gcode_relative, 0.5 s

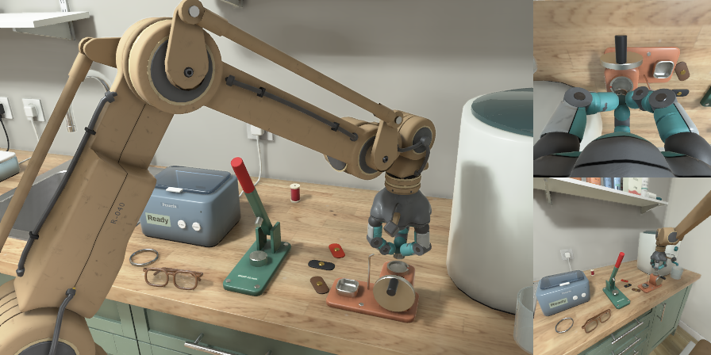R 517 -352 134, 0 0 -100, 50 87 0, 12, tips 0 -16 109, 14 8 112, -14 8 112. Camera -280 -460 630, 83 38 -41, 39 -92 -6

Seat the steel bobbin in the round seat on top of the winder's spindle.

G91 G1 X1.0 Y-0.9 Z-10.5 A0.0 B0.0 C0.0 S0.0
M100 (index) 1.1 0.0 1.0
